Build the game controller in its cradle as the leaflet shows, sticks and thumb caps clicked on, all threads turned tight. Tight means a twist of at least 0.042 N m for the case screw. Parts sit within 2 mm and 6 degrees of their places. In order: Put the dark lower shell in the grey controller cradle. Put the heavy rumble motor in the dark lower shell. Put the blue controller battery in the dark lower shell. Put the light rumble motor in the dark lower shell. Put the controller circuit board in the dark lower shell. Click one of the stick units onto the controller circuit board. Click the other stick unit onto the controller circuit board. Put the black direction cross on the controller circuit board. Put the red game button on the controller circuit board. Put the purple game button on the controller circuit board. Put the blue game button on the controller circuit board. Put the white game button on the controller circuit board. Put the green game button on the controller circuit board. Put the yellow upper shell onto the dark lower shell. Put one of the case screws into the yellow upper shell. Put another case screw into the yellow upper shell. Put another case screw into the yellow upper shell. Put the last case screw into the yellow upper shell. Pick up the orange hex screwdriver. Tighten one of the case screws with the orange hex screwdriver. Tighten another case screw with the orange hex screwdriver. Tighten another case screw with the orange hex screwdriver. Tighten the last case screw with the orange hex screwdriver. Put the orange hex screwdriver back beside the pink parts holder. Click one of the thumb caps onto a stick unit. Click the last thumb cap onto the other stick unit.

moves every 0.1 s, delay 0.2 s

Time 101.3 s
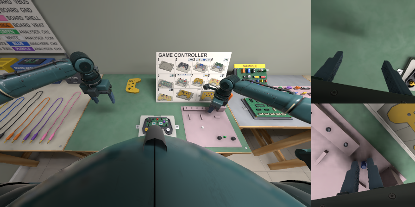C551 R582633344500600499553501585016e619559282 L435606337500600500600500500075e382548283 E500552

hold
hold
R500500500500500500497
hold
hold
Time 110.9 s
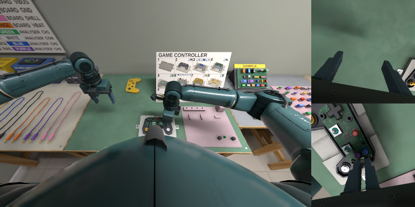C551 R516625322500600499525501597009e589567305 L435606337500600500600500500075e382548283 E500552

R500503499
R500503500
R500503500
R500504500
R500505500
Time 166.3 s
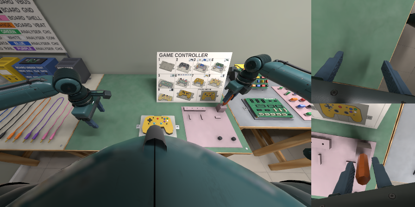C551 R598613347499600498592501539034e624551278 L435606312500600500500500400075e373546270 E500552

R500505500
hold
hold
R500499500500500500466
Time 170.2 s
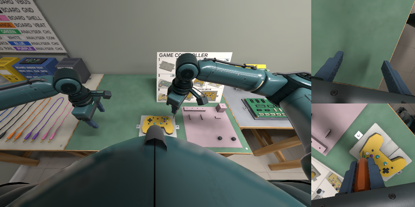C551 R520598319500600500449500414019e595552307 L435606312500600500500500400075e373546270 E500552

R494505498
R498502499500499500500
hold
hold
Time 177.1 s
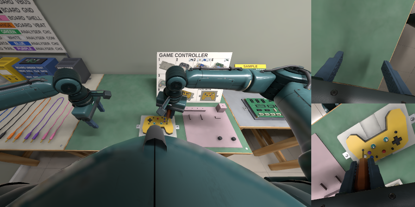C551 R515607317500600499402500518019e590550310 L435606312500600500500500400075e373546270 E500552

R500499500500443500500
R500500500500447500500
R500500500500466500500
hold
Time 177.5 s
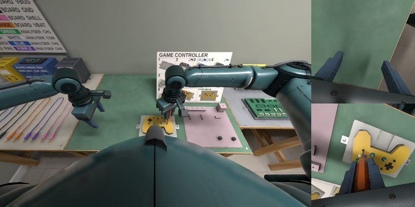C551 R515606317501600499423499437019e589546311 L435606312500600500500500400075e373546270 E500552

hold
hold
R500502500
R500504500
R500505500
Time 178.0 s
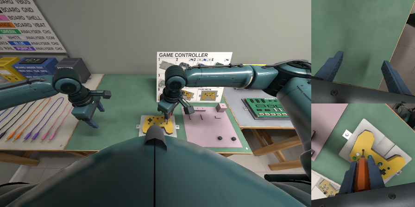C551 R515606317501600499437499423019e589546311 L435606312500600500500500400075e373546270 E500552

R500504500500503500500
R500503500500524500500
R500502500500547500500e501504499
R500502500500558500500
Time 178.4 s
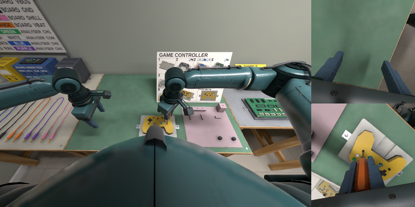C551 R515608317501600499435499424019e589547311 L435606312500600500500500400075e373546270 E500552

R500502500500560500500
R500502500500560500500
R500502500500559500500e503506498
R500502500500560500500
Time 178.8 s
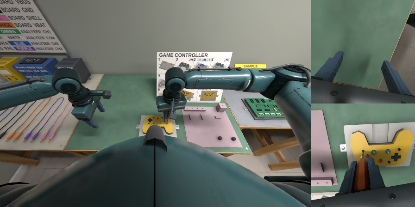C551 R515608317500600498400500492019e589549310 L435606312500600500500500400075e373546270 E500552

R500502500500560500500
R500502500500560500500
R500502500500560501500e501506498
R500502500500560501500
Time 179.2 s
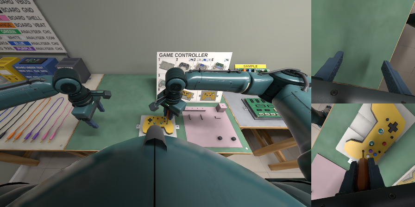C551 R515608317500600499432501573019e590552310 L435606312500600500500500400075e373546270 E500552

R500502500499559501500
R500502500499559500500
R500502500500560500500
R500502500500560500500
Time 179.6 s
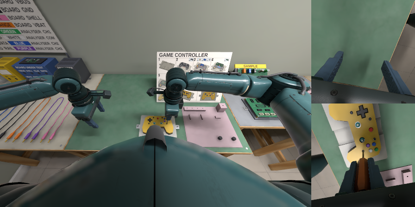C551 R515608317499600499514501599019e590555309 L435606312500600500500500400075e373546270 E500552

R500502500500560501500e500508497
R500502500500560501500
R500502500500560500500
R500502500499559500500
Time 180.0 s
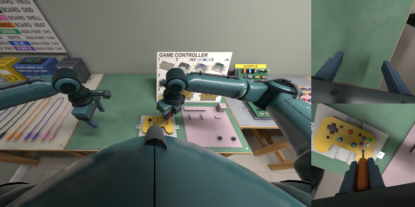C551 R515608317499600500586500551019e589559308 L435606312500600500500500400075e373546270 E500552

R501502500499559500500e499510497
R501502500500560500500
R500502500500560500500
R500502500500560500500
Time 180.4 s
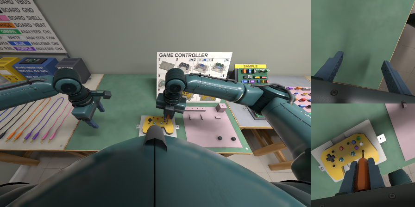C551 R515608317500600500589500455019e588565306 L435606312500600500500500400075e373546270 E500552

R501502500500556500500
R501502500500535500500e499507497
hold
R500499500500495500500
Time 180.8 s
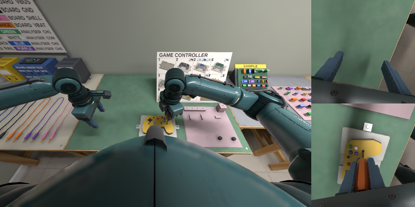C551 R515608317500600500533500406019e587569305 L435606312500600500500500400075e373546270 E500552

R500497500500487500500
R500497500500490500500
R500498500500496500500
hold
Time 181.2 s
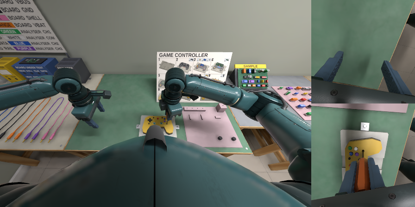C551 R515608317500600500532500405019e587569305 L435606312500600500500500400075e373546270 E500552

hold
R500499500500476500500
R500498500500452500500
R500499501500443500500e505487504
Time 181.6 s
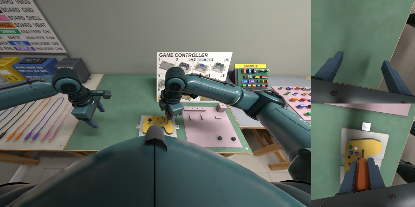C551 R515607317500600500536500407019e587568305 L435606312500600500500500400075e373546270 E500552

R500500500501443500500
R500500500501443500500
R500499500500442500500
R500499501500443500500
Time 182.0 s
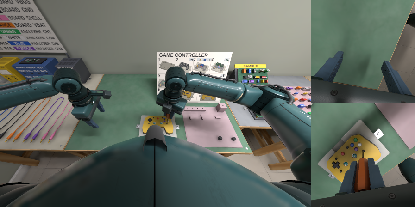C551 R515607317500600501591500460019e588563307 L435606312500600500500500400075e373546270 E500552

R500500501500443500500
R500500500500442500500e502488503
R500500500500442500500
R500500500501443500500
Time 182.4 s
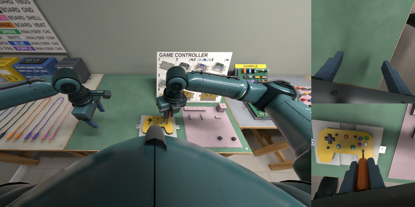C551 R515607317499600500590501544019e589560308 L435606312500600500500500400075e373546270 E500552

R500500499501443500500
R500499500500442500500
R500499500500442499500
R500500500500442500500
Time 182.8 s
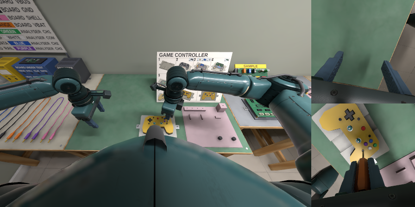C551 R515607317498600500524501597019e590555309 L435606312500600500500500400075e373546270 E500552

R499500500500443500500e501492502
R500500500501443500500
R500499500501442500500
R500500499500442500500
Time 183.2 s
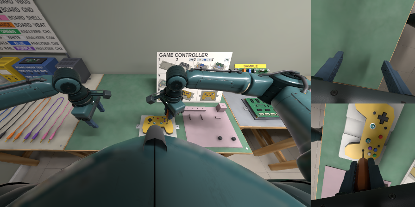C551 R515607317499600499433501574019e590552310 L435606312500600500500500400075e373546270 E500552

R500500500500442500500
R500500500500442500500e500490502
R500499500500443500500
R500499500500443500500
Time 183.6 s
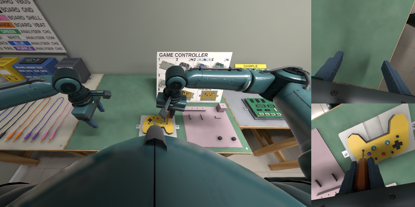C551 R515607317500600498400500506019e589550310 L435606312500600500500500400075e373546270 E500552

R500500500500447500500
R500500500500466500500
hold
hold
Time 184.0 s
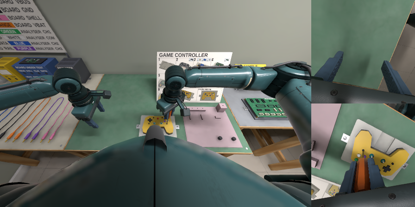C551 R515607317501600499429500430019e589547311 L435606312500600500500500400075e373546270 E500552

hold
R500502500
R501504500
R500505500
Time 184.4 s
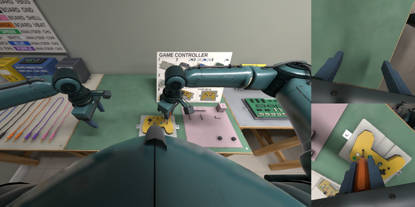C551 R515607317501600499437499423019e589547311 L435606312500600500500500400075e373546270 E500552

R500504500500504500500
R500503500500524500500
R500502500500547500500
R500502500500558500500
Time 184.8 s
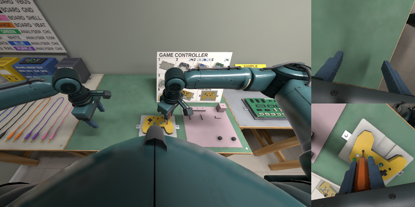C551 R515608317501600499431500427019e589548311 L435606312500600500500500400075e373546270 E500552

R500502500500559500500e503506498
R500502500500559500500
R500502500500560500500
R500502500500560500500
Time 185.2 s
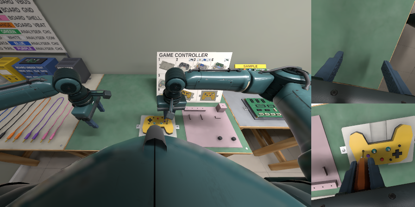C551 R515608317500600499401500514019e589551310 L435606312500600500500500400075e373546270 E500552

R500502500500560500500e501507498
R500502500500560501500
R500502500500560501500
R500502500499560500500
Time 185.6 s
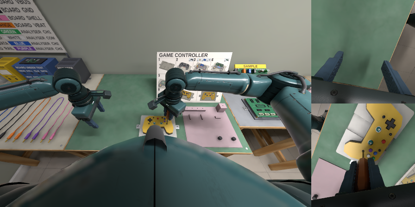C551 R515608317499600499440500580019e590553309 L435606312500600500500500400075e373546270 E500552

R500502500499559500500e500507498
R500502500500560500500
R500502500500560500500
R500502500500559500500
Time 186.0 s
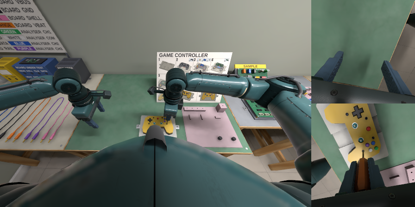C551 R515608317499600500536501593019e590558308 L435606312500600500500500400075e373546270 E500552

R500502500500559501500
R500502500500560501500e499509497
R500502500500560500500
R500502500500560500500
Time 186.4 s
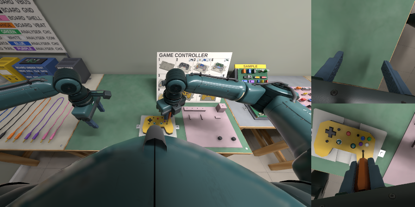C551 R515608317499600500591500541019e589561307 L435606312500600500500500400075e373546270 E500552

R500502500500560500500
R500502500500560501500e499506498
R500502500500560501500e502499500
R500502500500559500500
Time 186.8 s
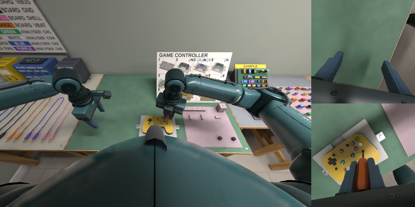C551 R515608317500600500589500454019e588566306 L435606312500600500500500400075e373546270 E500552

R500502500500556500500
R500502500500535500500e499506498
hold
R500499500500495500500
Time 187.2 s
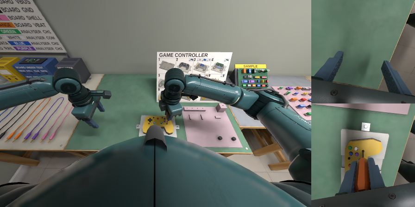C551 R515608317501600500527500404019e587568306 L435606312500600500500500400075e373546270 E500552

R500497500500487500500
R500496500500490500500
R500498500500496500500
hold
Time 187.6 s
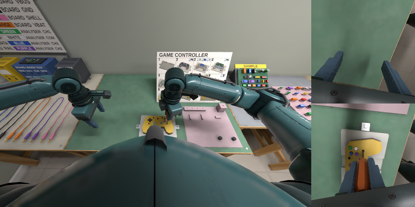C551 R515607317501600500534500406019e587567306 L435606312500600500500500400075e373546270 E500552

hold
R500499500500476500500
R500499500500452500500
R500499500500443500500
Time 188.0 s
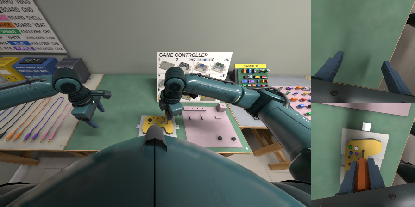C551 R515607317501600500540500408019e587566306 L435606312500600500500500400075e373546270 E500552

R500499500500443500500
R500499500500443500500e504487503
R500500500500442500500
R500500501500442500500
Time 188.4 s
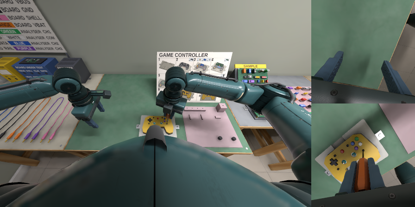C551 R515607317500600500595500470019e588563307 L435606312500600500500500400075e373546270 E500552

R500500500500443500500
R500500500500443500500
R500499500500442500500
R500500500500442500500
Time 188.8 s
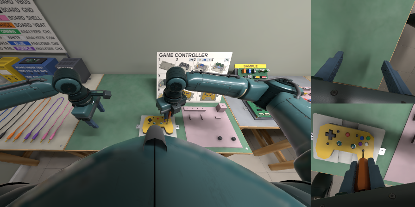C551 R515607317499600500585501553019e589558308 L435606312500600500500500400075e373546270 E500552

R500500500501443500500e502490502
R500499500501442500500
R500499500500442500500
R500500500500443500500
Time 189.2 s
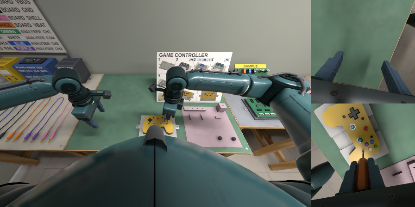C551 R515607317499600500502500600019e590553309 L435606312500600500500500400075e373546270 E500552

R500500500500443500500
R500500500500443500500
R500500500501442500500e499491502
R500500500501442500500
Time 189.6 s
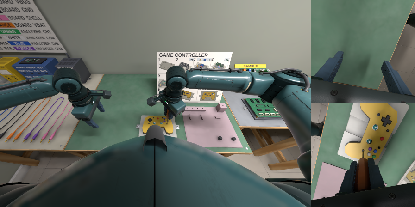C551 R515607317499600498433501574019e590552310 L435606312500600500500500400075e373546270 E500552

R500499500500442500500
R500500499500442500500
R500499500500443500500
R500499500500443500500
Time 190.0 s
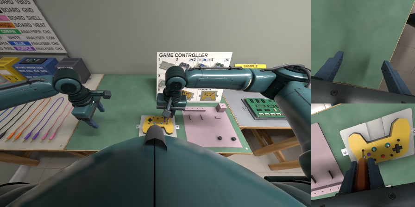C551 R515607317500600498400500496019e589549310 L435606312500600500500500400075e373546270 E500552

R500500500500446500500
R500500500500466500500
R500500500
Re501497500
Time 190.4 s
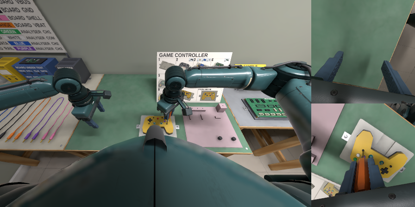C551 R515607317501600499434499425019e589547311 L435606312500600500500500400075e373546270 E500552

hold
hold
R500502500500500500500
R500504500
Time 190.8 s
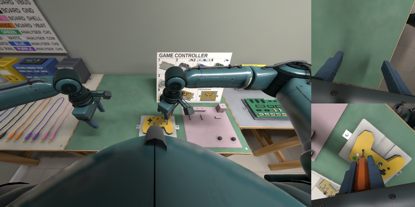C551 R515607317501600499437499423019e589546311 L435606312500600500500500400075e373546270 E500552

R500505500
R500504500500503500500
R500503500500523500500
R500502500500544500500
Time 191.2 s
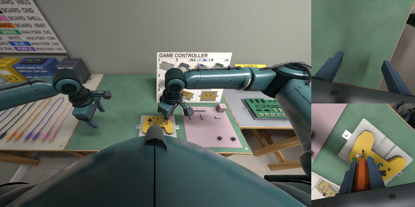C551 R515609317501600499436499423019e589547311 L435606312500600500500500400075e373546270 E500552

R500502500500553500500
R500502500500555500500e501505499
R500502500500555500500
R500502500500556500500
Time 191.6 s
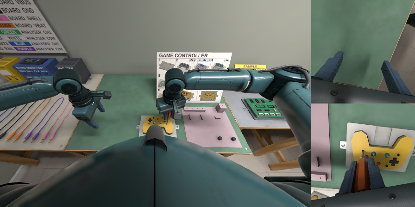C551 R515609317500600499403500476019e589549310 L435606312500600500500500400075e373546270 E500552

R500502500500556501500
R500502501500555501500
R499502501499555500500e500505499
R499502501499556500500
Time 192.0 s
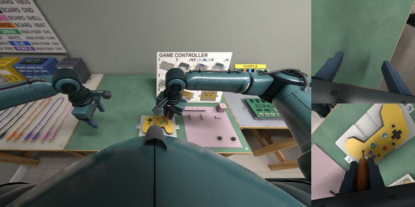C551 R515608317499600499417500555019e590552310 L435606312500600500500500400075e373546270 E500552

R500502500500556500500
R500502500501556501500
R500502500500555501500
R500502501500556500500
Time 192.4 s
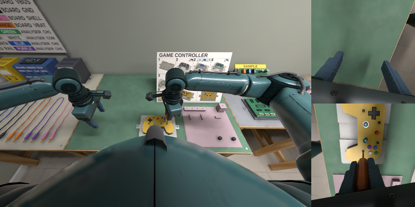C551 R515608317499600499485501599019e590554309 L435606312500600500500500400075e373546270 E500552

R500502501500556500500e500508498
R500502500500555500500
R500502500500556501500
R500502500500556500500e499508498
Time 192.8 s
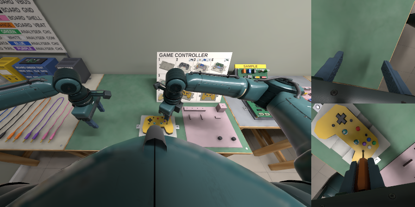C551 R515608317499600500563501578019e589558308 L435606312500600500500500400075e373546270 E500552

R500502501500556500500
R500502501500556500500
R500502500500557501500
R500502500500557501500
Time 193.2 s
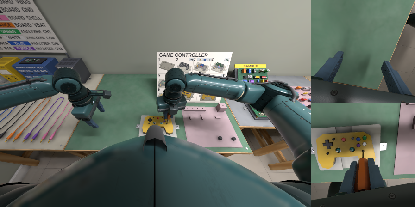C551 R515608317500600500600500507019e589561308 L435606312500600500500500400075e373546270 E500552

R500502501500557500500e498509497
R500502501501554500500
R501502501501534500500
R500502501500514500500
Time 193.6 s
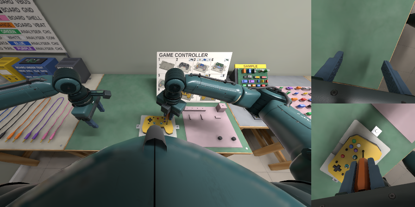C551 R515608317500600499573499432019e588566306 L435606312500600500500500400075e373546270 E500552

R500502502500505500500
hold
R500502501501501500500
R500502501501492500500
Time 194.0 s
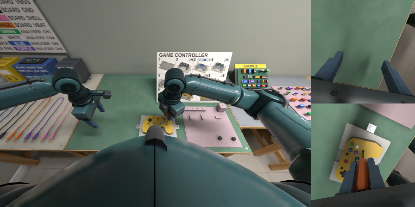C551 R515608317501600499559499419019e587567306 L435606312500600500500500400075e373546270 E500552

R500501501501484501500
R500501502501488501500
hold
R500499501500499500500e501495502
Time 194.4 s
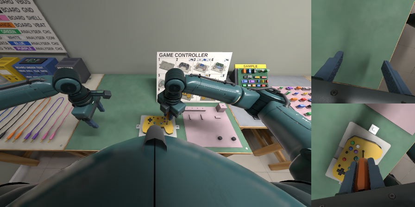C551 R515608317500600500570500429019e587567306 L435606312500600500500500400075e373546270 E500552

R500496500e501492503
Re501494502
hold
hold
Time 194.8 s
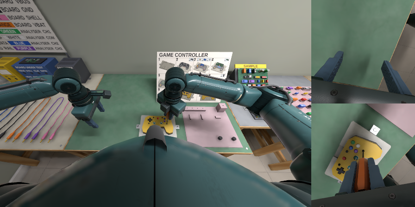C551 R515607317500600500571500430019e588565306 L435606312500600500500500400075e373546270 E500552

R499493502500497500500
R499487503500492500500
R498489503500476500500
R498495503500459500500
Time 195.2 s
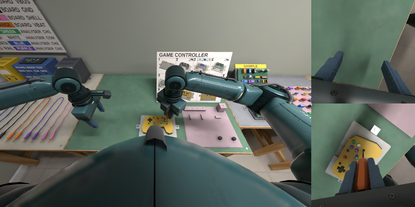C551 R514605318500600500574500432019e588563307 L435606312500600500500500400075e373546270 E500552

R498498503500450500500
R497498503501446500500
R497499503501445500500
R498500503500445500500
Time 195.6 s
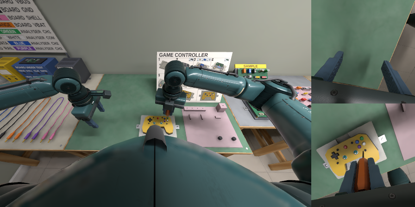C551 R514603319500600500599500488019e587560308 L435606312500600500500500400075e373546270 E500552

R498499503500445500500e500489503
R498499503500444500500
R499499503500445500500
R499499502500445500500
